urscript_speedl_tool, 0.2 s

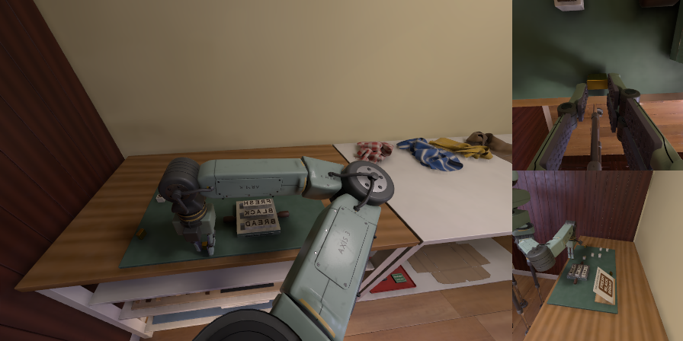R -146 467 250, 0 100 0, 100 0 6, 23. Base. Camera 514, 0 62 79, 100 0 0

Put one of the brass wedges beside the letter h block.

speedl(in_tool([-0.001, 0.000, -0.079, 0.00, 0.00, 0.00]), a=5)
rq_move(255)
set_base([0.000, 0.000, 0.00])
